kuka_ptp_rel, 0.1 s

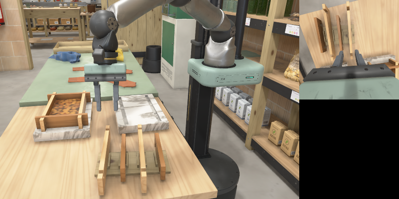R joints 57 59 7 51 4 62 -48, 502 -567 147, 22 -3 -97, -12 -99 0, 36. Torso joints 495. Camera 1165 -585 443, -90 19 -39, 20 98 1

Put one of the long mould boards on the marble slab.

PTP_REL {A1 -0.47, A2 2.25, A3 0.03, A4 -2.30, A5 0.20, A6 -0.44, A7 0.49}
